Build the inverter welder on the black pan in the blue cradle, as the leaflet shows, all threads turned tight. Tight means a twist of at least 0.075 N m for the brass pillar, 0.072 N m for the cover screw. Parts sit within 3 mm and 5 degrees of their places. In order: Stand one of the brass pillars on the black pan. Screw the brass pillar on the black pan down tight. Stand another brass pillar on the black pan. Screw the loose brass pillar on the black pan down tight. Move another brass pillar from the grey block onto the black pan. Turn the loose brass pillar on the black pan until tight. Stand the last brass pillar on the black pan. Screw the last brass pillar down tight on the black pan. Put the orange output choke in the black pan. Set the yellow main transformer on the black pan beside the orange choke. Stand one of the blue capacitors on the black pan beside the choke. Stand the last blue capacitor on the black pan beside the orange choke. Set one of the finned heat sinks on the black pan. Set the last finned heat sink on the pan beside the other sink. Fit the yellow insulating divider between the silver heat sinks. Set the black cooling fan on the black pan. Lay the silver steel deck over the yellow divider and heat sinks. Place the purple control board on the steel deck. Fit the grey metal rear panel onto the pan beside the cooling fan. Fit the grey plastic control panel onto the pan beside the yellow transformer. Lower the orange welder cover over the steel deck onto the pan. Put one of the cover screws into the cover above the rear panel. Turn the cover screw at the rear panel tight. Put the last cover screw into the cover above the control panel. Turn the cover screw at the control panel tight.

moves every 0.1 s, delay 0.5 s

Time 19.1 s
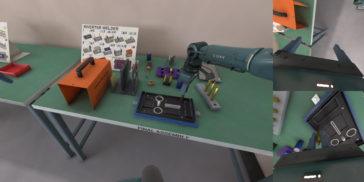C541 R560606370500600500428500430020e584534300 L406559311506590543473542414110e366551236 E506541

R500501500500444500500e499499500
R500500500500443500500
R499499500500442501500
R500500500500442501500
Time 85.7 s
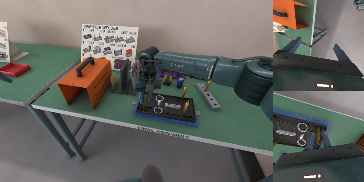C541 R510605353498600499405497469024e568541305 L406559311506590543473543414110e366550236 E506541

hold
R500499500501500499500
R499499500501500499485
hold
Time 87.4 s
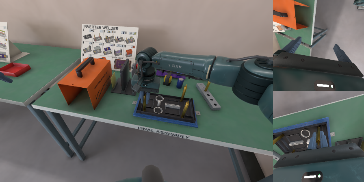C541 R510606353500600500410500543012e567540305 L406559311506590543473543414110e366550236 E506541

R500500500500557499500
R500500500500556499500
R500500500500556500500
R500500500501557500500e500494500 Le500499500
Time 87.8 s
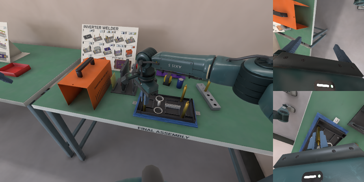C541 R510606353500600500472500596012e567540305 L406559311506590543473543414110e366550236 E506541

R500500500501557500500
R500500500500556500500
R500500500500556500500
R500500500501557499500
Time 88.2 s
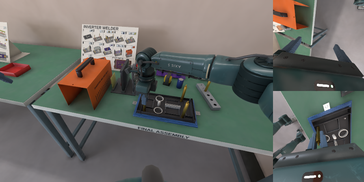C541 R510606353500600500554500584012e566539305 L406559311506590543473543414110e366550236 E506541

R500500500500557499500
R500500500500557500500
R500500500501556500500
R500500500500557499500
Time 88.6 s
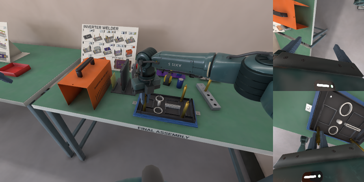C541 R510606353500600500599500514012e566537305 L406559311506590543473543414110e366550236 E506541

R500500500500556499500
R500500500500557500500
R500500500500557500500e497492500
R500500500500553500508
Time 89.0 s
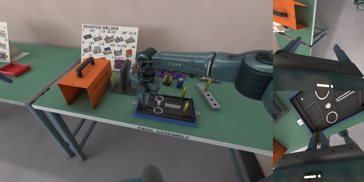C541 R510606353500600500582500443012e566537305 L406559311506590543473543414110e366550236 E506541

R500500500500533499500
R500500500500511499500
hold
R500500500500496500500
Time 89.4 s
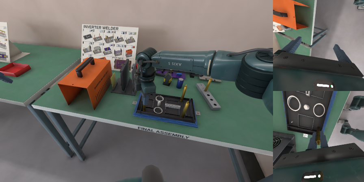C541 R510606353500600500500500400012e565534305 L406559311506590543473543414110e366550235 E506541

R500500500500476500500
R500500500500454500500
R500500500499444500500
R500500500499442500500
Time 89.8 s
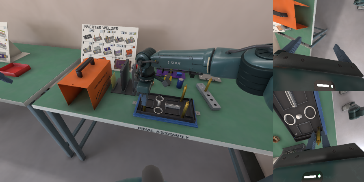C541 R510606353501600500471500404020e565533305 L406559311506590543473543414110e366550235 E506541

R500500500500442501500
R500500500500442500500
R500500500500442500500
R500500500499442500500
